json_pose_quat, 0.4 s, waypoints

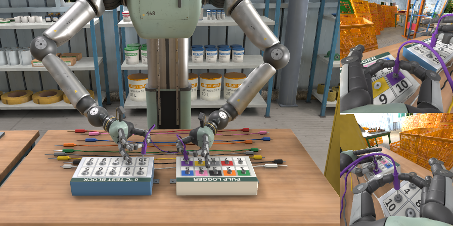R 539 -57 135, 58 79 -20, 81 -59 0, 7, tips 0 -14 129, 23 77 145, 0 11 131, -23 77 145. L 535 78 98, 82 -55 -17, -57 -82 -4, 7, tips 0 15 128, 23 -77 146, 0 -10 131, -23 -87 141. Base. Camera 1563 67 671, -92 -3 -38, -3 100 -2
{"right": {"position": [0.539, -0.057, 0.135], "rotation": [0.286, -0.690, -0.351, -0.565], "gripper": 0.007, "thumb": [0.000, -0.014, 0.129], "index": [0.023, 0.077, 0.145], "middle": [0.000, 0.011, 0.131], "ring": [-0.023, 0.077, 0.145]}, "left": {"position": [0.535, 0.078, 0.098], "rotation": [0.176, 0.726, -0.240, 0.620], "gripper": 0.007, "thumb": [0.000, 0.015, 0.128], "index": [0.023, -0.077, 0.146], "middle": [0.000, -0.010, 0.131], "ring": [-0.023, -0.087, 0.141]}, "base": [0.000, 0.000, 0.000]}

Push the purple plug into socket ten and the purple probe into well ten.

{"right": {"position": [0.531, -0.071, 0.126], "rotation": [0.276, -0.697, -0.359, -0.556], "gripper": 0.000, "thumb": [0.000, -0.003, 0.122], "middle": [0.000, -0.009, 0.118]}, "left": {"position": [0.527, 0.088, 0.091], "rotation": [0.137, 0.741, -0.266, 0.601], "gripper": 0.000, "thumb": [0.000, 0.001, 0.119], "index": [0.023, -0.078, 0.145], "middle": [0.000, 0.012, 0.115], "ring": [-0.023, -0.088, 0.141]}}
